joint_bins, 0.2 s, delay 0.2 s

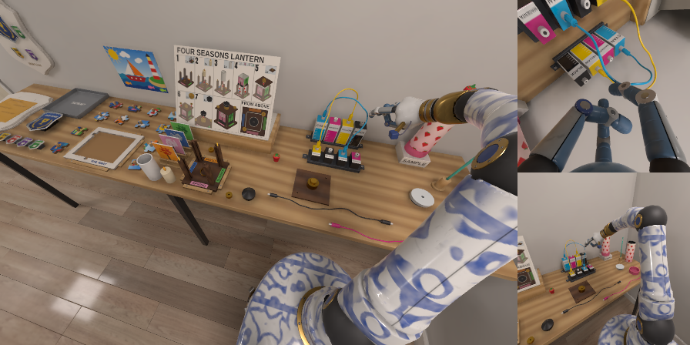R joints 30 24 9 87 52 54 -87, 655 -69 221, 60 49 -63, 51 38 77, 26, tips 0 29 102, 15 9 146, -15 8 147. Torso joints 413. Base. Camera 12 171 630, 59 16 -79, 27 -96 0

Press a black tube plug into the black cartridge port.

122 116 120 136 109 146 174 48 128 128 128 128 128 128 128 128 128 128 128 128 128
